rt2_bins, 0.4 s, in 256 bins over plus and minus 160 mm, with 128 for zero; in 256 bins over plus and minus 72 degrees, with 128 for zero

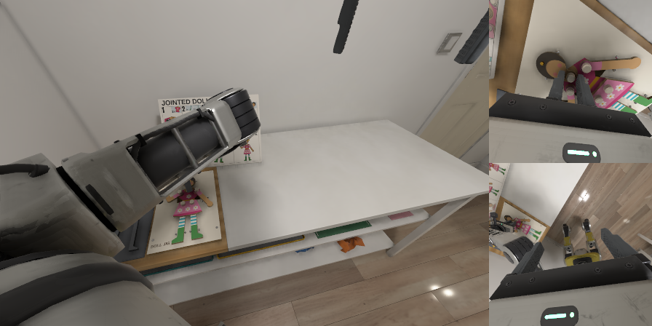R 403 3 1285, 0 0 -100, 0 -100 0, 110. L 394 442 817, 0 0 -100, -55 -83 -1, 23. Base. Head 29 41. Camera 114 41 1312, 66 37 -65, 49 -87 0

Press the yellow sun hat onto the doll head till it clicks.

0 128 128 128 128 128 128 0 127 128 133 128 128 128 186 128 128 128 128 128
